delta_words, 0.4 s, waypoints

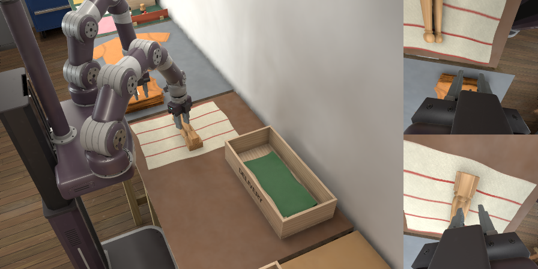R -144 1021 1232, 2 100 -2, -66 0 -75, 35. L -330 971 1378, 0 100 0, -93 0 -38, 35. Base. Camera 1923, -4 66 75, 100 6 0

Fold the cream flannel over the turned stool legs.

R left 21 down 2 near 27 ccw 28 L left 7 down 11 near 6 B500500500
